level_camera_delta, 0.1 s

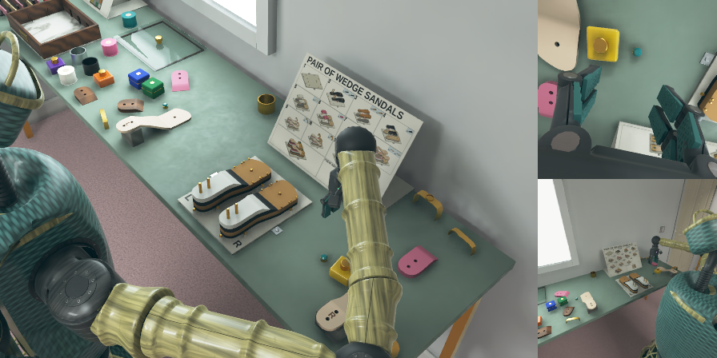R 181 1010 891, -1 100 0, -65 -1 76, 74. Base. Camera 1138, 0 70 71, 100 0 0

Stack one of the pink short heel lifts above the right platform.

R558501486500500499503 B500500500
